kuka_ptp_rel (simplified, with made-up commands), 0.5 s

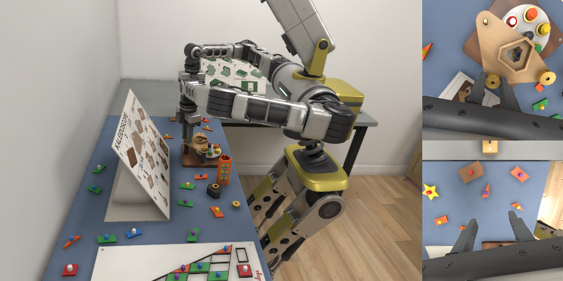R joints 90 81 -88 108 -89 93 -76, 380 -400 152, -1 0 -100, -97 -23 0, 56. L joints 93 -13 -104 67 -81 77 106, 407 -139 87, 0 -1 -100, -45 89 0, 25. Torso joints 372. Base. Camera 489 899 675, -15 -86 -49, -99 12 9

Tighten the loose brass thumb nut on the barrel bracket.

L: PTP_REL {A1 -1.52, A2 -0.03, A3 1.90, A4 -0.64, A5 -2.09, A6 1.86, A7 -59.29}
L: GRIP(14.6)
